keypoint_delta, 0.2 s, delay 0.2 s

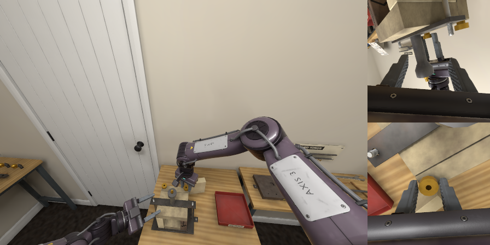R 15 645 396, 0 100 0, -87 0 50, 33. L -132 606 293, 78 27 57, -49 -32 81, 62. Base. Camera 817, 0 51 86, 100 0 0

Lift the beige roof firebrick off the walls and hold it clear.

R500501500507499496492499504 L538572422466385511471458581 B500500500
